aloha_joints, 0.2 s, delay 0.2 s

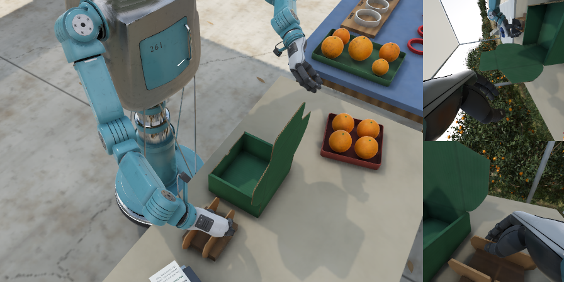R joints 42 12 12 62 46 -76 -15, 606 -249 866, -9 56 -82, 99 15 0, 2, tips 16 37 125, 24 54 126, 6 54 126. L joints 56 55 -55 120 25 -36 -10, 578 177 1075, 85 9 -52, -26 93 -27, 32, tips 15 -23 124, 24 -70 125, 7 -70 125. Torso joints 327. Base. Camera 937 -667 1812, -44 49 -75, 74 68 1
[0.982, 0.967, -0.960, 2.098, 0.437, -0.633, -0.171, 0.34, 0.015, -0.023, 0.124, 0.024, -0.070, 0.125, 0.007, -0.070, 0.125, 0.733, 0.204, 0.210, 1.074, 0.801, -1.322, -0.267, 0.02, 0.016, 0.037, 0.125, 0.024, 0.054, 0.126, 0.006, 0.054, 0.126, 0.327, 0.000, 0.000, 0.000]

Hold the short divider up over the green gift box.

[1.048, 0.952, -1.009, 2.089, 0.544, -0.643, -0.226, 0.33, 0.015, -0.023, 0.124, 0.025, -0.070, 0.125, 0.007, -0.070, 0.125, 0.739, 0.210, 0.206, 1.133, 0.794, -1.367, -0.218, 0.00, 0.016, 0.048, 0.121, 0.023, 0.047, 0.123, 0.006, 0.049, 0.123, 0.327, 0.000, 0.000, 0.000]
